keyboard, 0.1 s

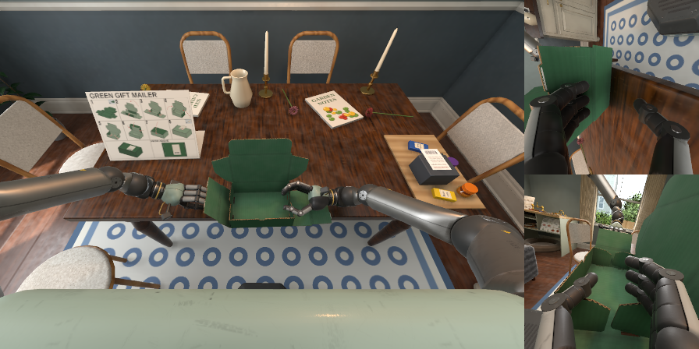R 92 647 342, -100 1 -5, -5 -26 97, 41, tips 0 -30 145, 23 28 146, 0 28 147, -23 27 146. L -217 672 339, 82 57 1, -57 82 0, 66, tips 0 42 145, 23 -41 147, 0 -41 147, -23 -41 147. Base. Head 0 55. Camera 1497, 0 82 57, 100 0 0

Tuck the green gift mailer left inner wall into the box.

R> z6 L> d22 r4
